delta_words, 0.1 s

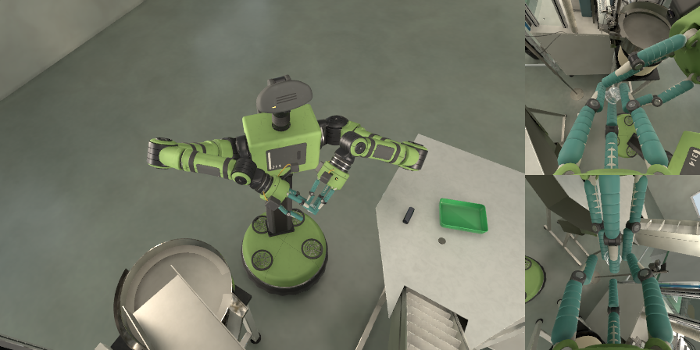R 68 967 545, 78 57 -26, 45 -80 -41, 51. L 89 961 548, -55 61 -57, -83 -47 30, 24. Camera 1160, -6 82 58, 100 7 0

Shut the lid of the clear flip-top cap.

R left 18 up 11 away 5 cw 1 open 1 L right 16 near 1 ccw 1 close 9
